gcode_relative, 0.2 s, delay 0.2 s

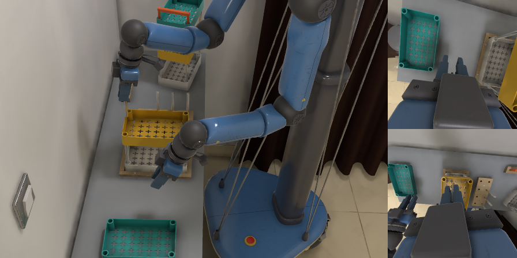R 557 78 306, 20 2 -98, 9 -100 0, 9. L 478 298 153, 46 -7 -89, -15 -99 0, 22. Base. Camera 532 1216 1264, -12 -71 -70, -99 14 3

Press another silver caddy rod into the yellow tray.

T1 G91 G1 X1.6 Y6.7 Z-16.6 A0.0 B0.0 C0.0 S0.0
